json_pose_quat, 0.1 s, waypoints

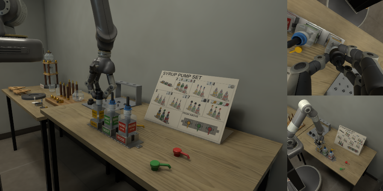R 400 -11 167, -8 10 -99, -61 78 13, 38, tips 0 -25 175, 30 16 175, 0 36 179, -30 14 174. Base. Camera 88 -882 381, 52 82 -23, 85 -53 3
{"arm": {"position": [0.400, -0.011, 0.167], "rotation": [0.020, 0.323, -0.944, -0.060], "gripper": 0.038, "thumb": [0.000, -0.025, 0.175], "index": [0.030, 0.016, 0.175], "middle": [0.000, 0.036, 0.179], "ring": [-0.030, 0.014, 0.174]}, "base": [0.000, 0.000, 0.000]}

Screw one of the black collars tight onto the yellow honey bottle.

{"arm": {"position": [0.398, -0.015, 0.166], "rotation": [0.022, 0.323, -0.944, -0.063], "gripper": 0.024, "thumb": [0.000, -0.003, 0.166], "index": [0.030, 0.011, 0.173], "middle": [0.000, 0.004, 0.169]}}
